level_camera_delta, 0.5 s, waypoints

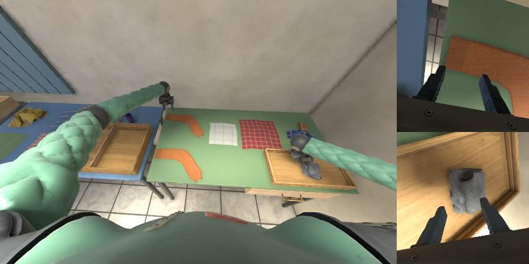R 662 761 362, 59 80 -10, 79 -60 -13, 55. L -251 766 830, 0 100 0, 100 0 -5, 56. Base. Head 0 52. Camera 1667, 0 79 61, 100 0 0

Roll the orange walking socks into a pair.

R510460499511500568500 L500500500 B500500500
